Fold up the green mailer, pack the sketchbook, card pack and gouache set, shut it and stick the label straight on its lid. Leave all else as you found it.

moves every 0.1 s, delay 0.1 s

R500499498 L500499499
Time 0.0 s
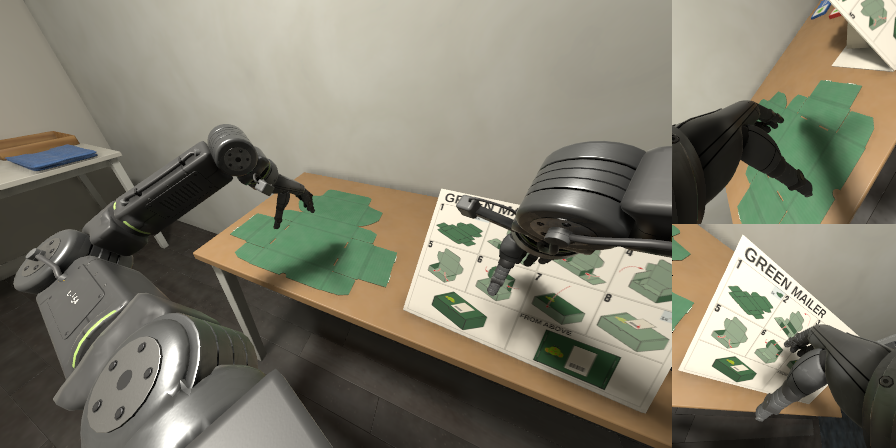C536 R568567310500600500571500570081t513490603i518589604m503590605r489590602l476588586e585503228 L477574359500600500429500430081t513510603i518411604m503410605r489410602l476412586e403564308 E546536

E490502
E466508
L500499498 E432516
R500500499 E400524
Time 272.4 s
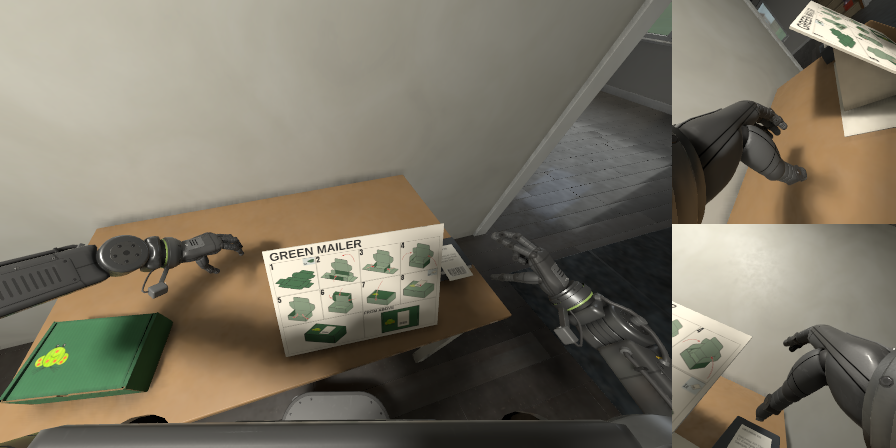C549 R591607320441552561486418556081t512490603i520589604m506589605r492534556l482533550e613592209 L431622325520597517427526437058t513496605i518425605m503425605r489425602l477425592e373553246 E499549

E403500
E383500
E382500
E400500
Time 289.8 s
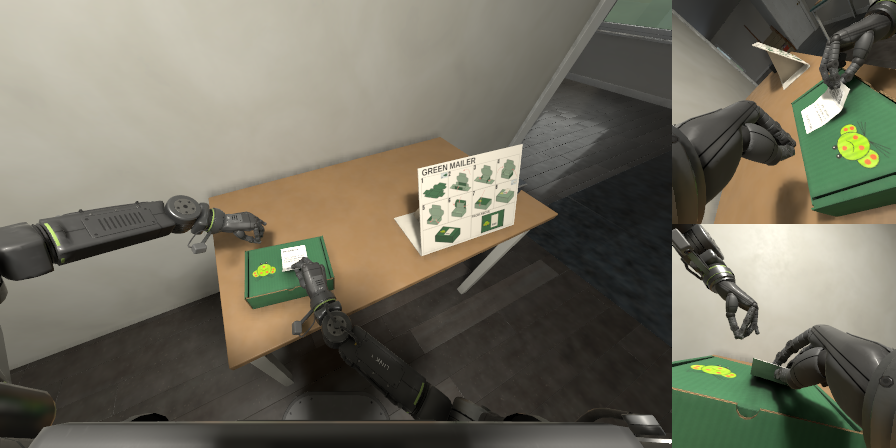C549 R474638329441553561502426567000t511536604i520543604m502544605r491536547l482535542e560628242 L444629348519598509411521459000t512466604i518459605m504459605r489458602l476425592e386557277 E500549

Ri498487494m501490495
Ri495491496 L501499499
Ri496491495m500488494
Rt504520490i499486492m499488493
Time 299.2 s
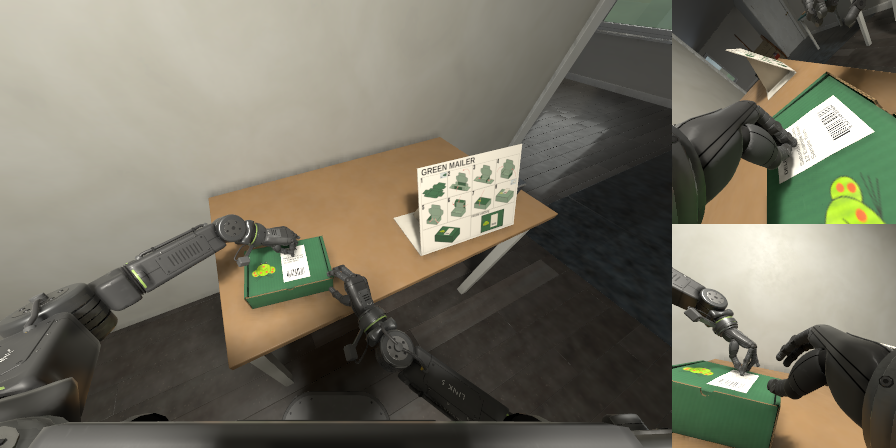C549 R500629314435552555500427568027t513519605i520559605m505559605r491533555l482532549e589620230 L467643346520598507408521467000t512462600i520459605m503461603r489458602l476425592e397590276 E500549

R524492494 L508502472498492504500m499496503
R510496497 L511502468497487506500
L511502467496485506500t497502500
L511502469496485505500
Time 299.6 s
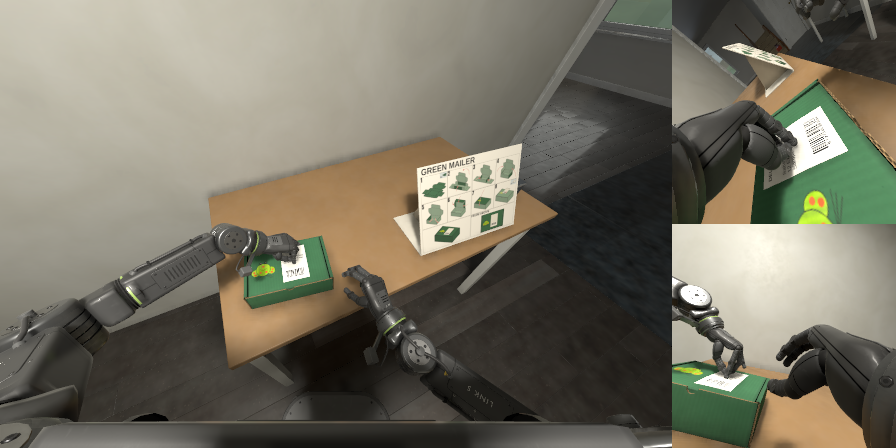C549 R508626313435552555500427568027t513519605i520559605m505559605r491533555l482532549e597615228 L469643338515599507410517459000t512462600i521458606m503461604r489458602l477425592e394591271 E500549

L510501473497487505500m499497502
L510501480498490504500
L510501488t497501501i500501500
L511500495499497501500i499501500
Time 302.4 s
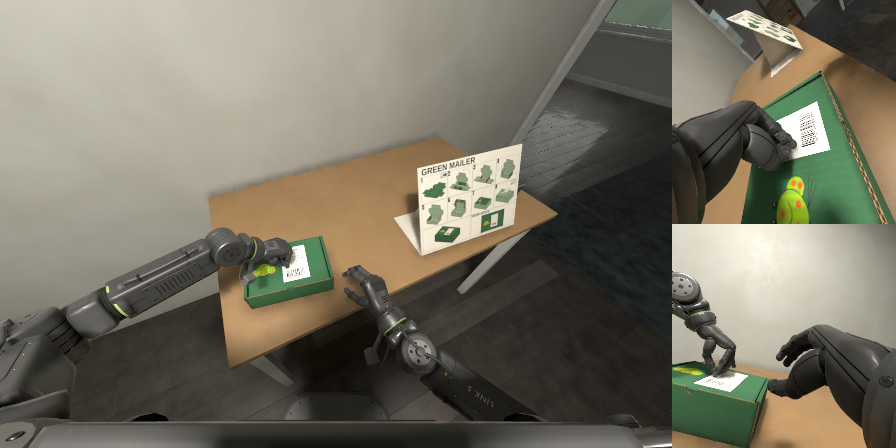C549 R509626312435552555500427568027t513519605i520559605m505559605r491533555l482532549e597615228 L465643334507600506418509443000t509464601i519461604m502458605r489458602l477425592e391590267 E500549

L506502480m501500500
hold
hold
Li500499500m500501500
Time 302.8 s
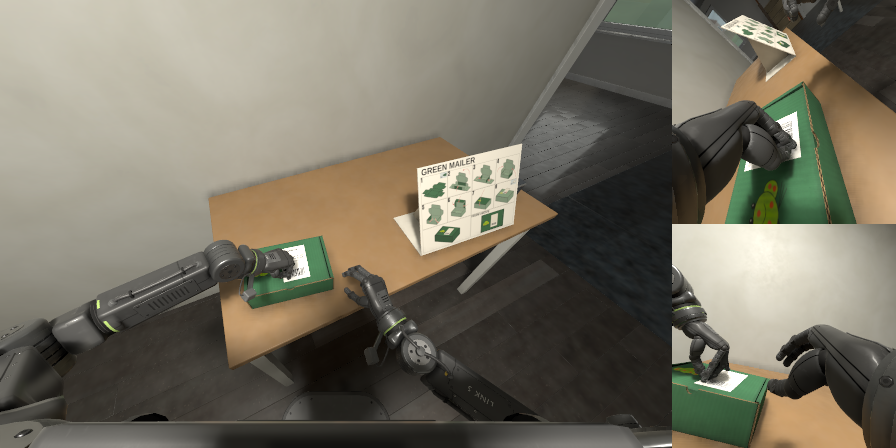C549 R509626313435552555500427568027t513519605i520559605m505559605r491533555l482532549e597615228 L467643326507600506418509443000t509464601i519461604m502458605r489458602l477425592e389590263 E500549

hold
R502498498 L500497497t500499500i500498501m499500501r500499501
R506492496 L498482496501499499500t500510502i501489503m500490502r499491502l500498499
R510485494 L493466495502498498500t499528503i501472504m499473503r499473502l500496499
R512480492 L484457490502497497500t499536502i502461502m500467501r498468501l500494498
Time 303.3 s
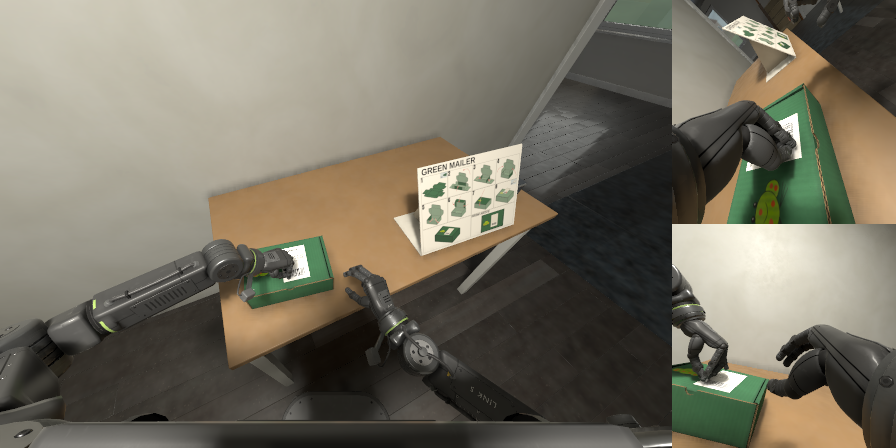C549 R510625312435552555500427568027t513519605i520559605m505559605r491533555l482532549e598614227 L467640325508600506419510443000t509468602i519457606m502454607r489454603l476424592e389589263 E500549

R512480492 L474458485502497497500t501531500i500466500m501472499r500471499
R508486494 L465463481502497496500i499481498r501484498
L460466479502497496500t502507499i498492497m501492497r502491498
R501497498 L458467479502497496500t502502500i499498498
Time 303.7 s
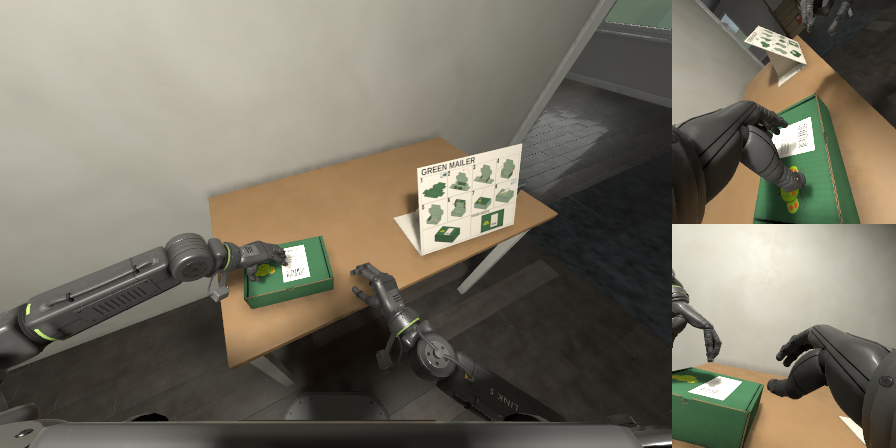C549 R513619310435552555499427568027t513519605i520559605m505559605r491533555l482532549e603610227 L457626321511599509421514440068t510502603i519422607m502422607r489422603l476420590e380579256 E500549

L457468478502497497500i499498499m501498499
L457468478502498497500t501500501
L460470480502498497500
L473479486502498498500
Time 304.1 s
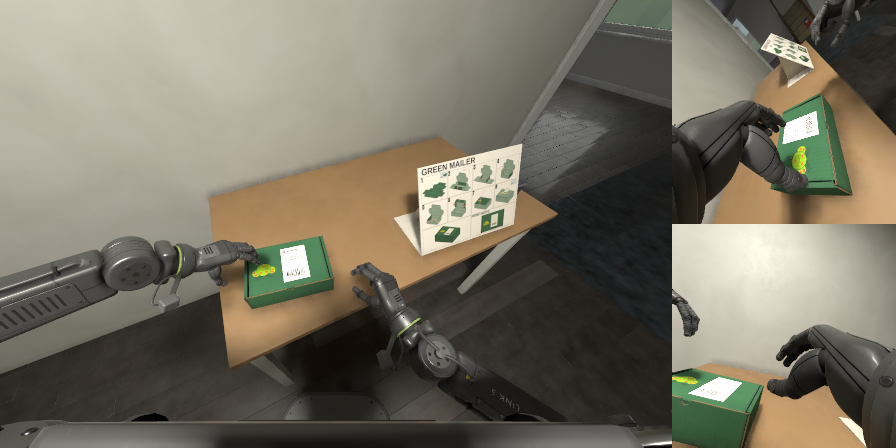C549 R513618310435552555500427568027t513519605i520559605m505559605r491533555l482532549e604610227 L443615314515598512424519438071t511503604i518419606m503419605r490419602l477420590e373558243 E500549

L486489493t501499500
hold
Lt501499500
L500499500
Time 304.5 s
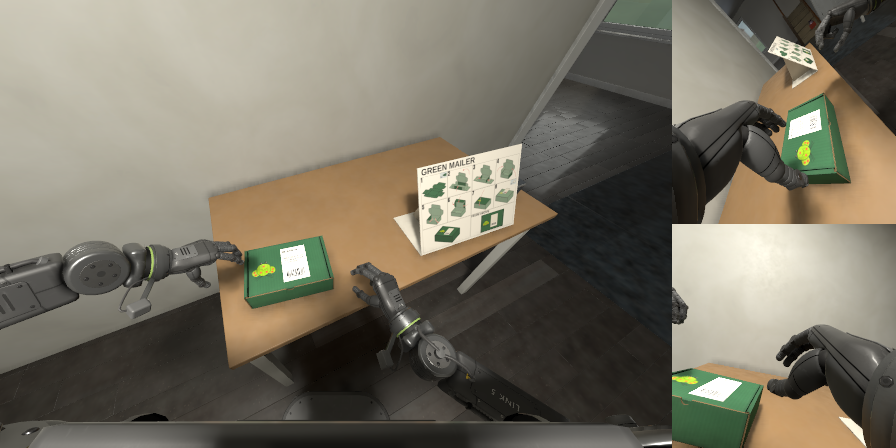C549 R513618310435552555500427568027t513519605i520559605m505559605r491533555l482532549e603610227 L438612312516598514425521437070t512502604i518419606m503419605r490419602l477420590e372546237 E500549

hold
hold
hold
hold
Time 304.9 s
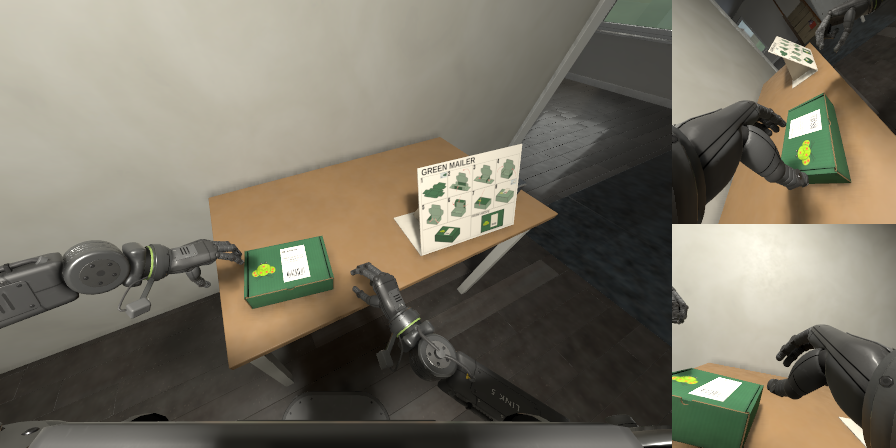C549 R513618310435552555500427568027t513519605i520559605m505559605r491533555l482532549e604610227 L438611312516598514425521437070t512502604i518419606m503419605r490419602l477420590e372546237 E500549

hold
hold
hold
hold
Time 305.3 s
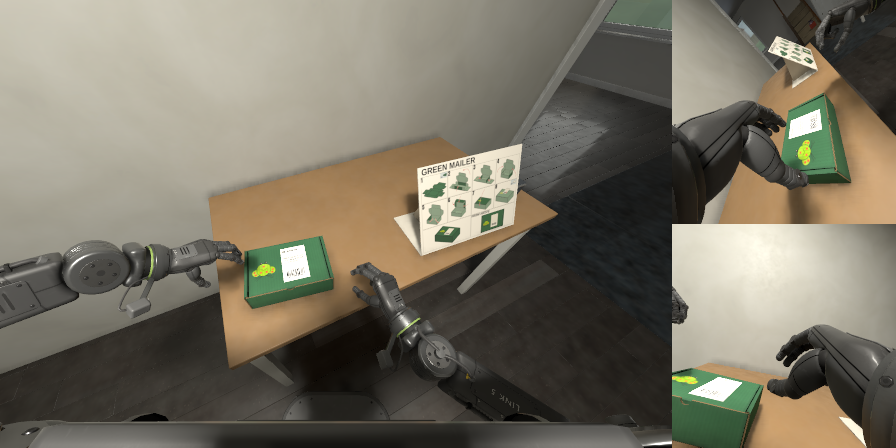C549 R513618310435552555500427568027t513519605i520559605m505559605r491533555l482532549e604610227 L438611312516598514425521437070t512502604i518419606m503419605r490419602l477420590e372546237 E500549

done
